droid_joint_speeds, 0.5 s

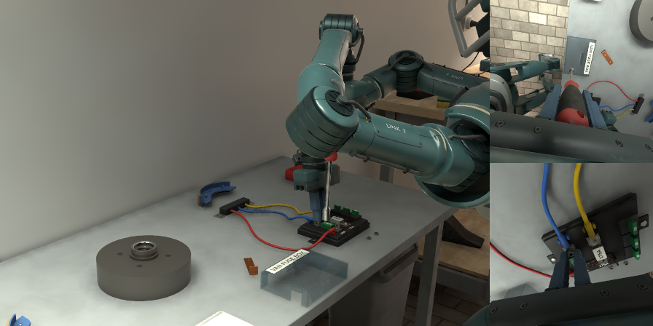R joints 102 3 -120 80 -58 65 78, 428 30 47, -20 6 -98, -25 -97 -1, 9. L joints 129 64 -90 126 -54 108 151, 291 244 311, 0 0 -100, 99 -12 0, 34. Torso joints 347. Base. Camera -286 1294 652, 57 -76 -31, -80 -60 2

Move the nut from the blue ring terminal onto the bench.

[-0.04, -0.06, 0.05, -0.08, -0.07, 0.16, -0.48, 1.00, 0.00, 0.00, 0.00, 0.00, 0.00, 0.00, 0.00, 1.00, 0.000, 0.000, 0.000, 0.000]
